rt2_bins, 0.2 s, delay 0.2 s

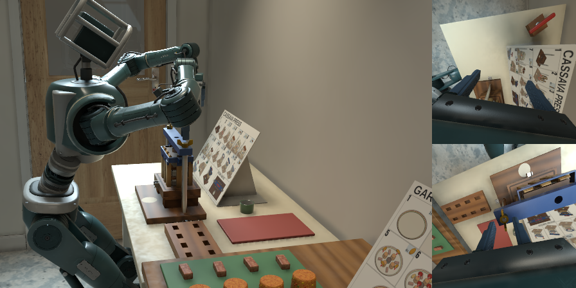R 317 -177 286, 1 -1 -100, 12 99 -1, 36. L 440 263 306, 0 0 -100, 93 -37 0, 98. Base. Camera -41 -1652 658, 29 92 -26, 96 -29 3

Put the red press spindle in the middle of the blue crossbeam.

0 128 128 118 128 128 128 171 128 128 128 128 128 128 29 128 128 128
